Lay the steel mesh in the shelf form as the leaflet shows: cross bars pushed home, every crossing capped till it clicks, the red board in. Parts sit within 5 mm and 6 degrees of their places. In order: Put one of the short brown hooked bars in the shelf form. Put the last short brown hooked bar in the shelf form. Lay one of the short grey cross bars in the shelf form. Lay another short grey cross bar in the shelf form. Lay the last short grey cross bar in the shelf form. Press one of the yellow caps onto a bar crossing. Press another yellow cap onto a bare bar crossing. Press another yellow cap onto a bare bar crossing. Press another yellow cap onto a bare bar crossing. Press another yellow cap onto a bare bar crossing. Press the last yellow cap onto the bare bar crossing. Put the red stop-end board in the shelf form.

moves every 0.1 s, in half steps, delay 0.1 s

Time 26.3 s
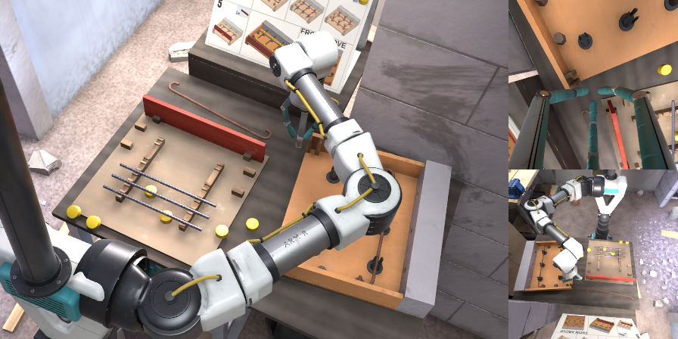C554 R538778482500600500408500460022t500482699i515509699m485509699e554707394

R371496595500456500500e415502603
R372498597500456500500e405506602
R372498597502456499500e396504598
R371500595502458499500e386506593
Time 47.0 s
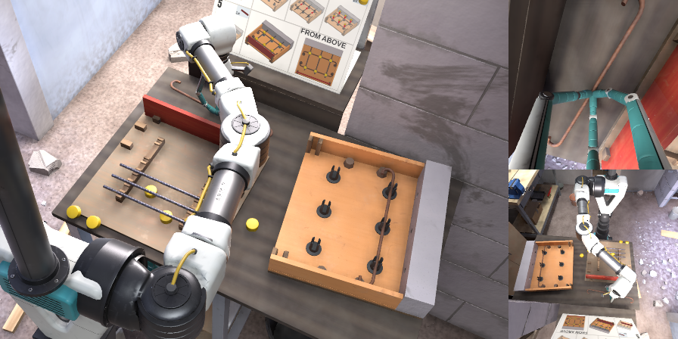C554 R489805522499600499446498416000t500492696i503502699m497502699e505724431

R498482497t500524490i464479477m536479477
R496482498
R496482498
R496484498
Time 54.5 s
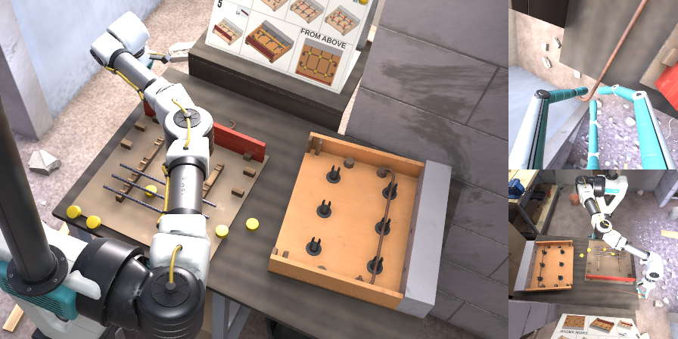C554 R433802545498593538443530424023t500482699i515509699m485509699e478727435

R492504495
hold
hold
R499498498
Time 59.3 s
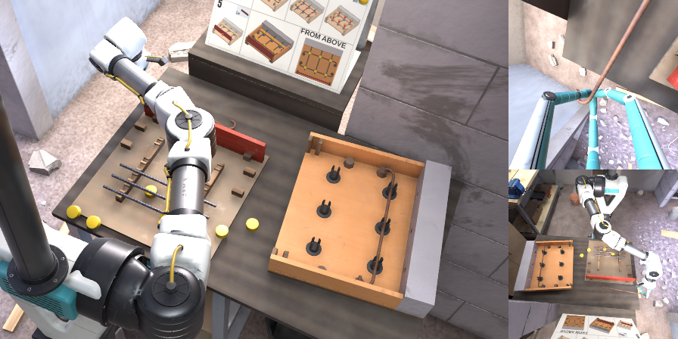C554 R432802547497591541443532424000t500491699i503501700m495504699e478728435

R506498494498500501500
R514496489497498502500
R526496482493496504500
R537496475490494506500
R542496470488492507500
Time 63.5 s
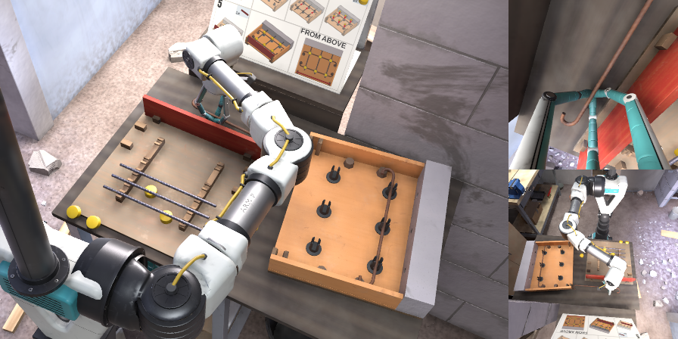C554 R490803510493600504455501410000t500492699i503501700m494502699e527723421

R550500474
R549500473
R552498473
R549498473e534498472
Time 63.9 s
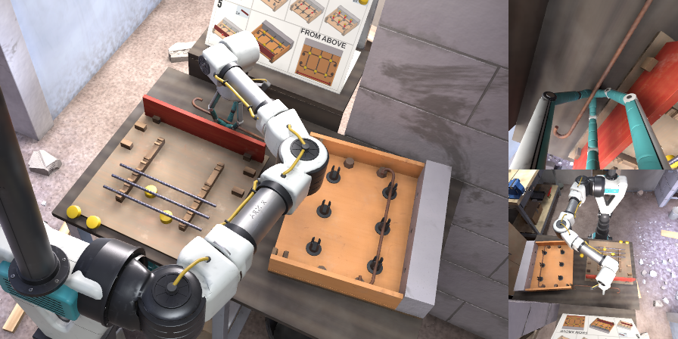C554 R499803506492600504455500411000t500492699i503501700m494502699e534724415

R545498475500498500500e531496474
R535498481
R525498487
R512496493
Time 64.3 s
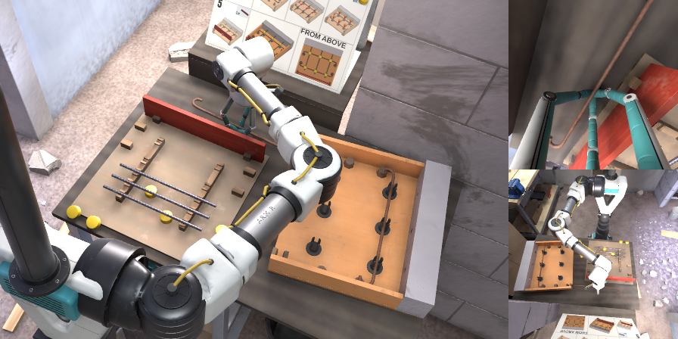C554 R506803503492600504456500410000t500492699i503501700m494502699e539723412

hold
R501496497
hold
hold
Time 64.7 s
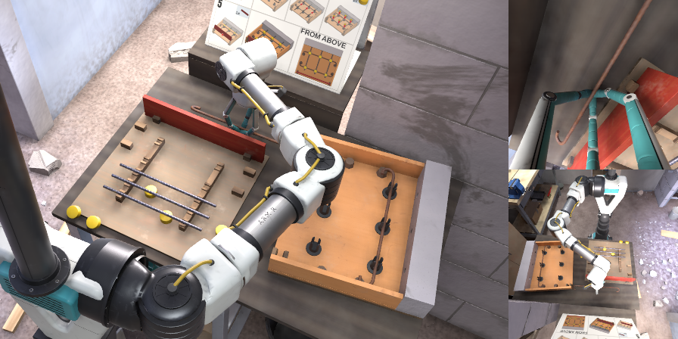C554 R507803503492600504456500410000t500492699i503501700m494503700e539723411

R501496497499500498500
R502496496500500496500
R504496495498498492500
R506496494497496490500
R506496494497496490500
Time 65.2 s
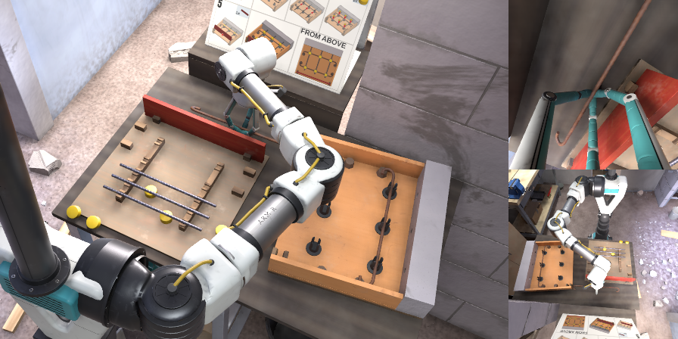C554 R508803502494600503457500410000t500492699i503501700m494503700e539723412

R506496494498498492500
hold
R501496497498500497500
hold
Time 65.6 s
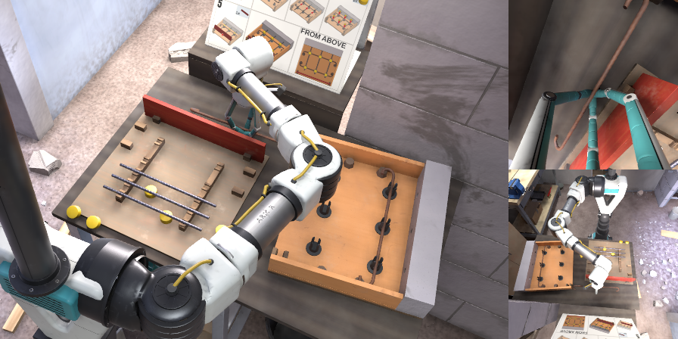C554 R510803501498600502458501409000t500492699i503501700m494503700e538722412

hold
hold
R494496501
R490494503
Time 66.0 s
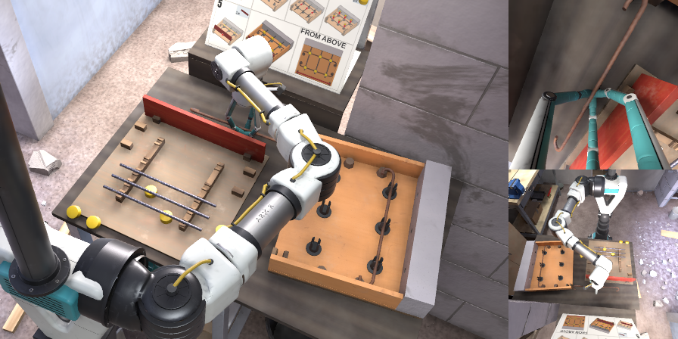C554 R510803502499600501458500409000t500492699i503501700m494503699e538722413

R483488506499500498500
R477480509
R477468509
R480456510499498498500
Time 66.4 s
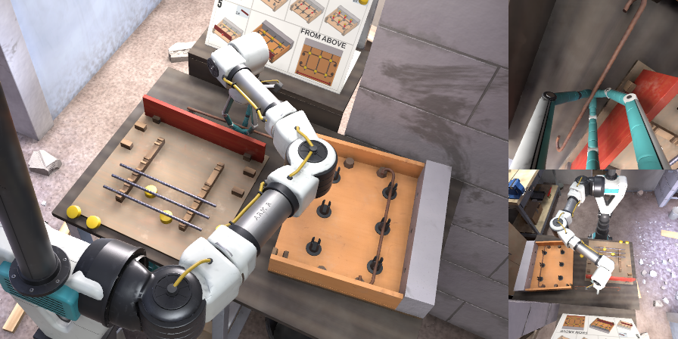C554 R507801503499600500458500409000t500492699i503501700m494503699e535721415

R485446507
R489442505
R492450502
R494462501e495480503
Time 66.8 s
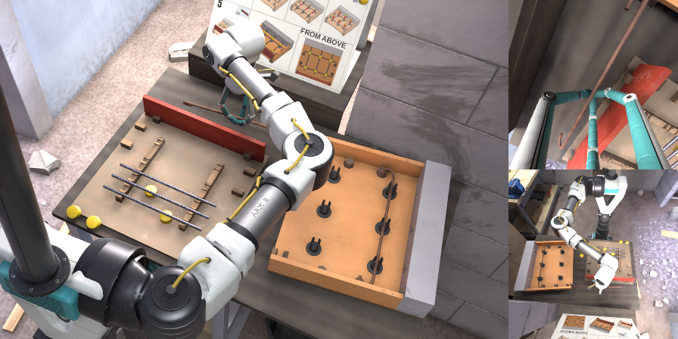C554 R505793504500600500459500409000t500492699i503501700m494503699e534717416

R497476502
hold
hold
hold
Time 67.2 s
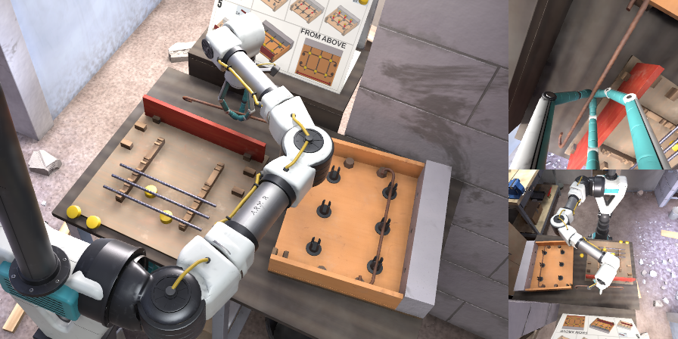C554 R505790505500600500459500409000t500492699i503501700m494503699e533715417

R496476498
R498454497
R501424495502504499500
R506404487501508502500
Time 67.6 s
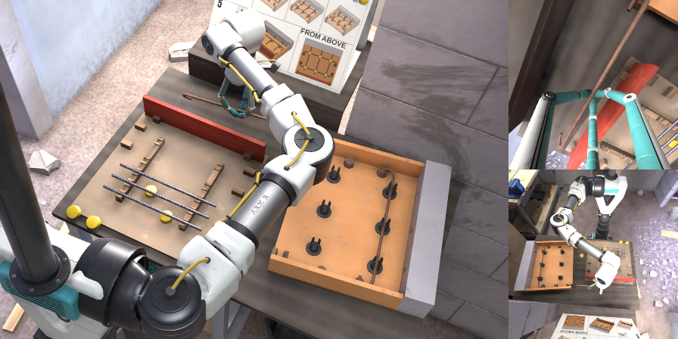C554 R505784504500600500458500409000t500492699i503501700m494503699e534713416

R524402467502520503500e532456471
R546412444502534508500e559458443
R570440418502550511500
R584464400501562513500
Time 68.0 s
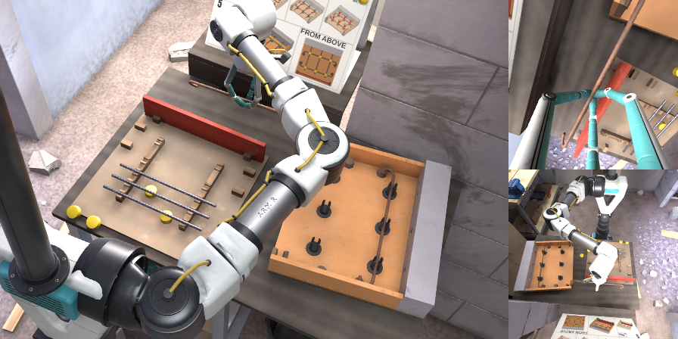C554 R512770497497600502443500418000t500492699i503501699m494503699e543706408

R592484390500570516500
R596492388499572517500
R595496386497572518500e581512367
R595496386495572519500e570510364
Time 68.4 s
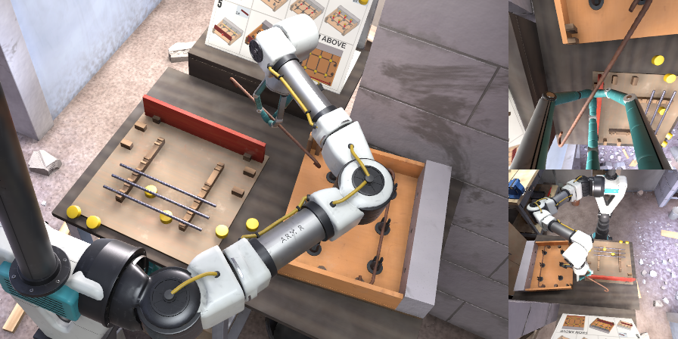C554 R528768479489599506415493448000t500492699i503501700m494503699e559708386

R593496387494572520500e558508364
R595496386494572520500
R595496386491570520500
R593500387489570521500
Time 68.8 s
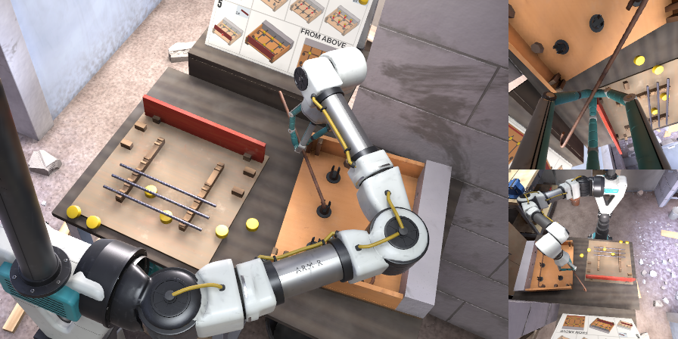C554 R544768460480597509403481488000t500492699i503501699m494503699e569709362

R588510395489564521500
R577522407490558518500
R555530432491542512500
R532534457494526509500
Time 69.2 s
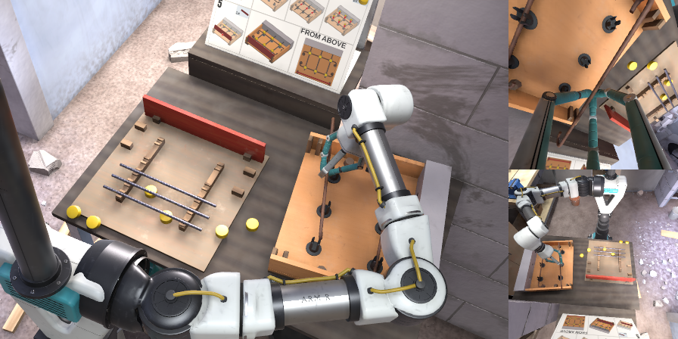C554 R558771444473595512407471523000t500492699i503501699m494502699e572712344

R514524480
hold
hold
hold
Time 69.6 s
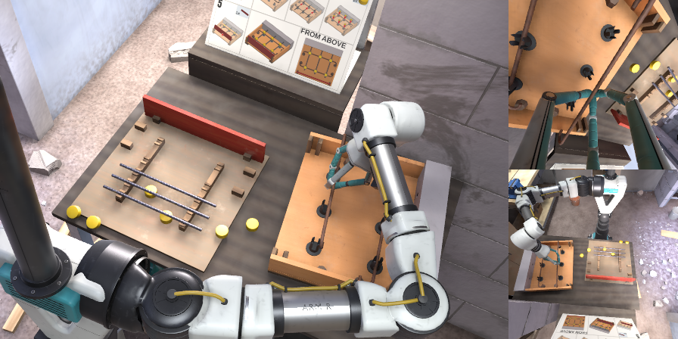C554 R560775441471595512409469528000t500492699i503501699m494502699e572714341

hold
R495500499503502489500
R492502498505504481500
R489506497508506467500
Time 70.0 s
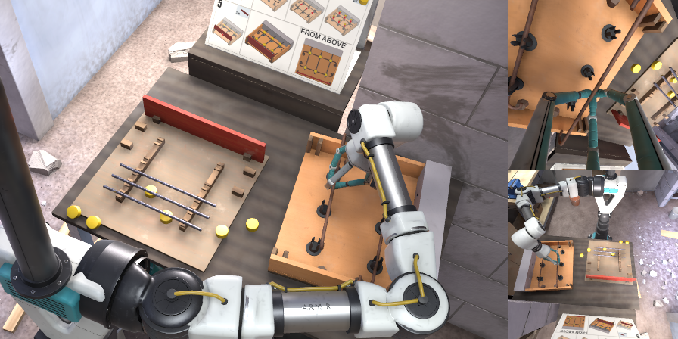C554 R560776441476596513408473529000t500492699i503501699m494502699e572714340

R486508497511508456500
R485512498514508449500
R483512499515508448500e499504479
R483510499513508457500
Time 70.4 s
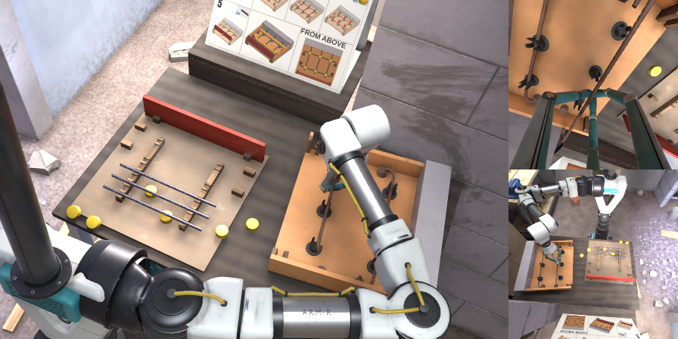C554 R560778442503598521405496532000t500492699i503501699m494503699e572714336

R486506499511506465500
R490504499
hold
hold
